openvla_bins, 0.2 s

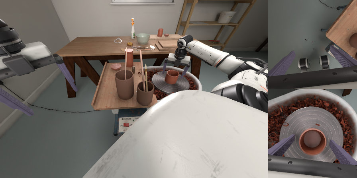R 307 -119 708, 10 54 84, 91 29 -30, 128. L -279 32 312, 0 72 70, 66 -53 54, 128. Camera 437, 0 -72 -70

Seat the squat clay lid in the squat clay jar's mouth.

116 102 108 130 130 128 254 128 128 128 128 128 128 255
